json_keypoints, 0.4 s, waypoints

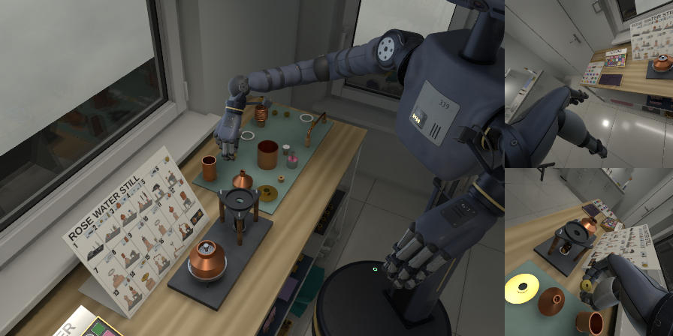R 505 -384 184, -1 0 -100, 64 77 0, 18, tips 15 30 124, 24 63 125, 6 64 125, -10 42 56, -22 41 51. L 410 351 521, 0 0 -100, -100 0 0, 96, tips 15 12 123, 21 -106 124, 4 -106 125, -13 -107 122, -28 -104 102. Base. Camera 810 645 1077, -26 -70 -66, -94 33 2
{"right": {"points": [505.5, -383.9, 304.1, 492.6, -398.6, 184.1, 517.1, -369.1, 184.0], "thumb": [15.3, 30.2, 123.9], "index": [23.6, 63.5, 125.2], "middle": [6.4, 63.5, 125.3], "ring": [-10.1, 42.0, 56.2], "little": [-21.9, 41.2, 51.0]}, "left": {"points": [410.4, 350.9, 640.9, 352.1, 350.5, 521.0, 468.1, 350.9, 520.8], "thumb": [15.0, 12.0, 123.1], "index": [21.1, -105.7, 124.2], "middle": [4.0, -106.2, 125.3], "ring": [-12.5, -106.9, 121.5], "little": [-28.1, -104.4, 102.2]}, "base": [0.0, 0.0, 0.000]}

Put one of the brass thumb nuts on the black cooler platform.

{"right": {"points": [554.9, -302.2, 317.6, 549.7, -312.8, 197.6, 560.2, -291.6, 197.6], "thumb": [15.9, 41.0, 120.7], "index": [22.7, 58.2, 124.2], "middle": [6.1, 58.1, 123.3], "ring": [-10.5, 41.5, 56.9], "little": [-21.3, 40.8, 51.3]}, "left": {"points": [410.6, 351.3, 640.8, 352.4, 350.8, 520.9, 468.4, 351.2, 520.7]}, "base": [0.0, -0.1, 0.000]}
